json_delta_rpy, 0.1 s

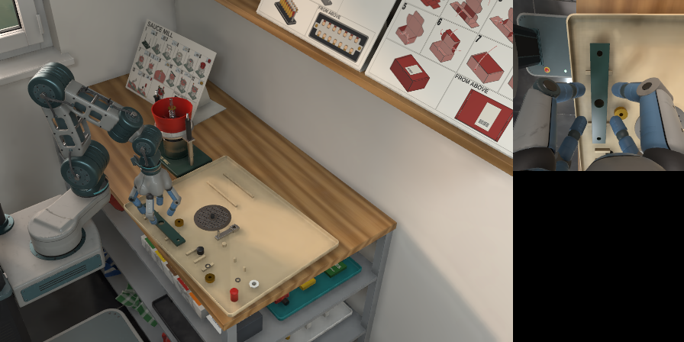R 349 -65 63, 0 1 -100, 75 -66 -1, 62, tips 0 -41 157, 41 0 158, 0 41 158, -41 0 158. Base. Camera -185 -1282 1263, 47 62 -63, 80 -60 1

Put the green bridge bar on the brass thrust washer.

{"arm": {"position": {"x": 0.6, "y": 0.9, "z": -6.8}}}
